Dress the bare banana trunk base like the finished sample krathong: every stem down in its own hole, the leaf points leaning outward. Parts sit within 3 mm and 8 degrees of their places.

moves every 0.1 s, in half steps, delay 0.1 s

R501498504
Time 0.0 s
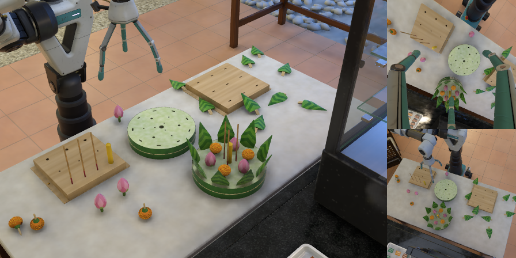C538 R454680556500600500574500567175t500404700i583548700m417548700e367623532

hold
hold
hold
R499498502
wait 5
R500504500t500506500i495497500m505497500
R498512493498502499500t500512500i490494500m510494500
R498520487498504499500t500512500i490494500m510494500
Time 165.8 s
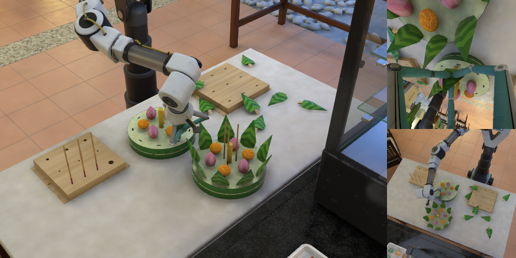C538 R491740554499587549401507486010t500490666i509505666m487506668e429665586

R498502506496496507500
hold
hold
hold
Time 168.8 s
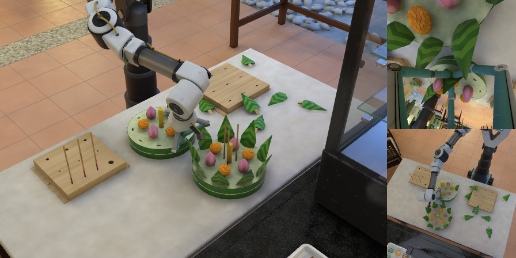C538 R491747554495587549402505480010t500490666i509505666m487506668e436666589

hold
hold
R498498506
Ri498499499m507497497
hold
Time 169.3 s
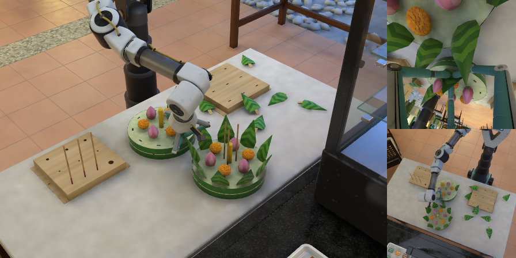C538 R491748554495587549402505480010t500490666i508505666m487506667e437666589

Rt500501499i499499499m506498497
Rt500497501i503502501m502500499
Rt500492502i507505502m497503500
Rt500491502i508505502m495504500
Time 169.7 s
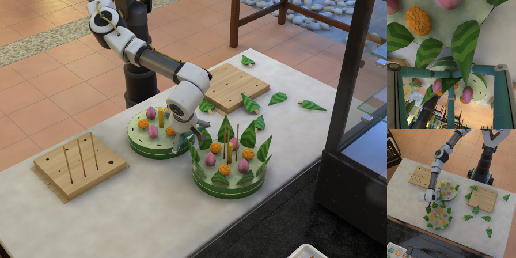C538 R491748554495587549402505480012t500488666i510505666m487506667e437666589

Rt500493501
Rt500498500
hold
hold
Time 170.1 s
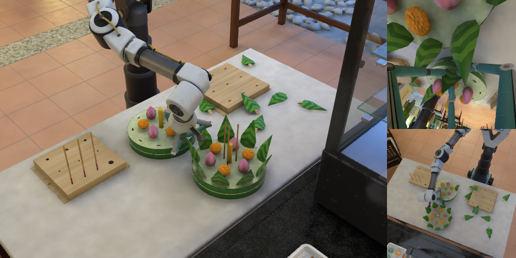C538 R491748554495587549402505480027t500480667i517510667m482510667e437666589

R499468498t500494500i505503500m495503500
R501438490i506504500
R503398478i505503500
R505380478501498498500
R514388496497486489500e481454482
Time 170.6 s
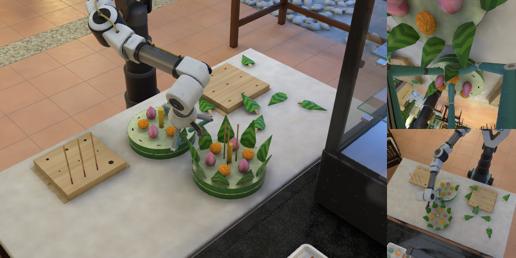C538 R491737550495587549402505480039t500474667i523513668m478513667e438659587

R523410522492474477500e441472474
R530434547487460467500e414488474
R533450564486448458500
R537462576485440454500
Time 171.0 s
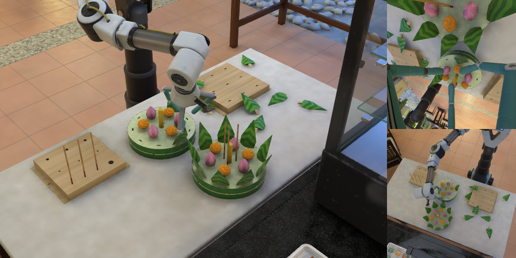C538 R496722553500590544409517464039t500474667i523513668m477513667e424656582

R538470583486434450500
R536472582484432449500
R529476582484430449500
R524480580484428449500
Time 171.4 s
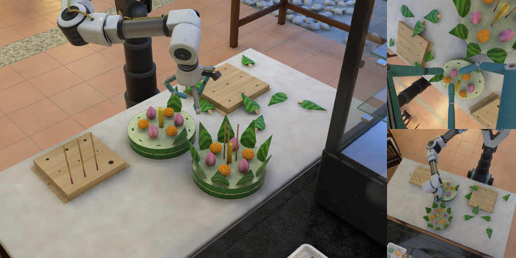C538 R503718566511593536438535429039t500474667i523513668m477513667e412660582

R520484579484428449500
R516488578484426449500e443518508
R510492576484426449500e444528512
R506496577485426447500e445532517
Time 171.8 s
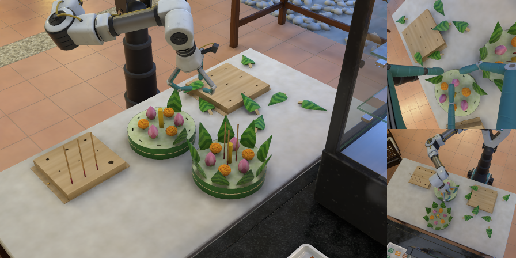C538 R507715579523591534487538408039t500474667i523513668m477513667e403664583

R501500578483428447500
R496506580483430447500
R489512583483430445500
R485520583483434445500
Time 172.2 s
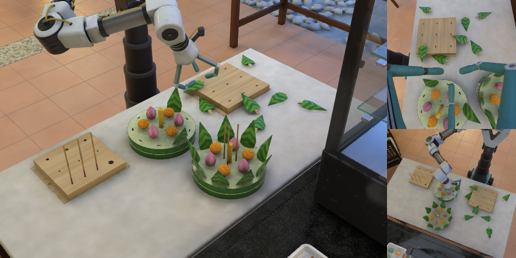C538 R508715593536585538538524411039t500474667i523513668m477513667e392670587

R479528583483436445500
R474538584483442445500
R468550584485446445500
R462560584485452445500
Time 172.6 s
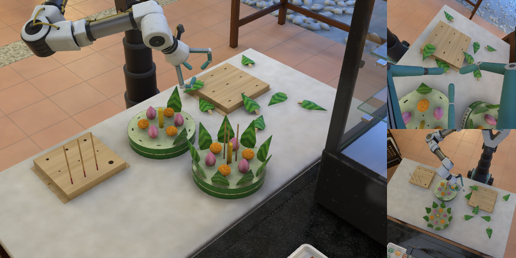C538 R505720608547576546572497431039t500474667i523513668m477513667e379675593

R457570585485458447500
R453580584485464452500
R452590583486470456500
R458600577487476460500
